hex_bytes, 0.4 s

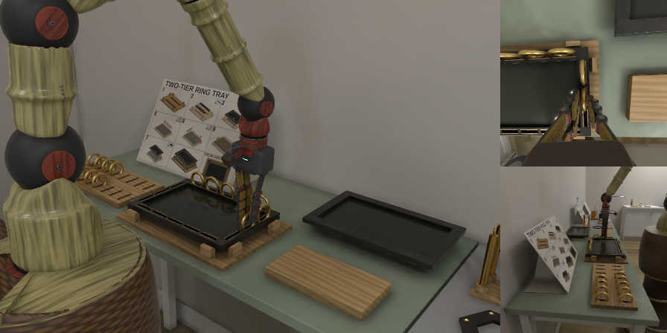R 8 569 1115, -4 100 4, 77 6 -64, 17. Base. Camera 635, 1 37 93, 100 -2 0

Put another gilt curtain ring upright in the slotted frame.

8067FA7B3800800800DAA800800800
